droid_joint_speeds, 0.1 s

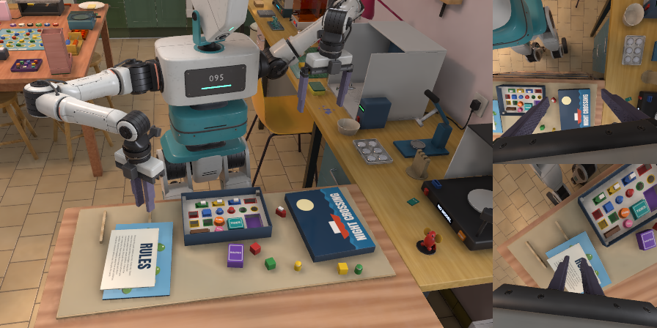R joints 106 60 -99 109 -82 92 -81, 430 -290 152, 0 0 -100, 78 63 0, 28. L joints -12 129 41 112 135 -95 42, 338 284 335, 0 0 -100, 0 100 0, 128. Torso joints 353. Base. Camera 1278 -332 931, -74 30 -61, 34 94 5

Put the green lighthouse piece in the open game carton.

[0.01, 0.03, 0.00, 0.04, 0.00, 0.01, 0.01, 0.78, 0.00, -0.01, 0.00, 0.00, 0.00, 0.00, 0.00, 0.00, 0.000, 0.000, 0.000, -0.58]
